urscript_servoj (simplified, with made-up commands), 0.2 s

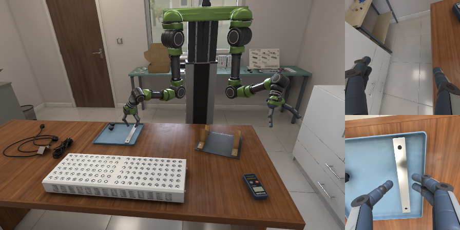R joints 48 -10 117 -29 -78 -134, 282 -523 59, 0 0 -100, 9 100 0, 39, tips 0 -29 146, 12 28 146, -12 28 147. L joints 34 -3 125 37 -106 49, 491 400 183, 64 28 -72, -3 -92 -38, 126, tips 0 75 145, 12 -74 147, -12 -74 147. Torso joints 606. Base. Camera 1424 -205 704, -89 -2 -45, -1 100 -3
right: servoj([0.8404, -0.1765, 2.0340, -0.4993, -1.3632, -2.3439])
right: rq_move(175)
right: set_thumb([0.000, -0.029, 0.146])
right: set_index([0.012, 0.028, 0.146])
right: set_middle([-0.012, 0.028, 0.147])
left: servoj([0.5966, -0.0593, 2.1890, 0.6484, -1.8489, 0.8470])
left: rq_move(0)
left: set_thumb([0.000, 0.075, 0.145])
left: set_index([0.012, -0.074, 0.147])
left: set_middle([-0.012, -0.074, 0.147])
set_torso([0.606])
set_base([0.000, 0.000, 0.0000])

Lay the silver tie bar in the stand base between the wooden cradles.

right: servoj([0.8380, -0.1824, 1.9703, -0.5053, -1.2991, -2.3149])
right: rq_move(176)
right: set_thumb([0.000, -0.028, 0.146])
right: set_index([0.012, 0.028, 0.147])
right: set_middle([-0.012, 0.027, 0.147])
set_base([0.000, 0.000, 0.0001])
